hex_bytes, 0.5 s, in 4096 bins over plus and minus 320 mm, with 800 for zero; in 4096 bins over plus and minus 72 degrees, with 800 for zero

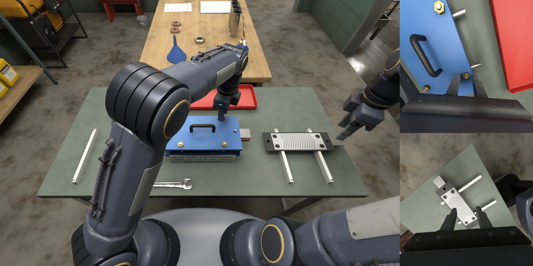R 428 438 316, 0 100 -1, -50 0 -87, 45. L 84 504 433, 0 100 0, 41 0 91, 29. Base. Head 0 55. Camera 1453, 0 82 57, 100 0 0

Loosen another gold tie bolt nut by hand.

8008008008008008009787DF7B87217FD801D47B5E800800800800800
